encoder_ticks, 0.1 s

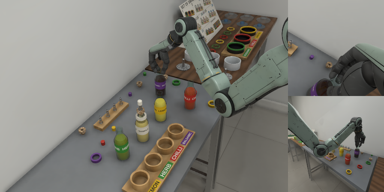R joints 20 27 104 12 -96 -16, 676 -147 150, 0 0 -100, 100 2 0, 16, tips 20 37 149, 31 72 150, 8 72 150, -14 51 67. Torso joints 666. Base. Camera -27 702 810, 56 -58 -59, -75 -66 -6
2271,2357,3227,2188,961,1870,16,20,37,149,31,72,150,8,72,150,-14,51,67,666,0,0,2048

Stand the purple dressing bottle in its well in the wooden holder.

2271,2358,3228,2188,959,1871,2,21,54,144,29,63,147,8,63,146,-14,51,67,667,0,0,2048
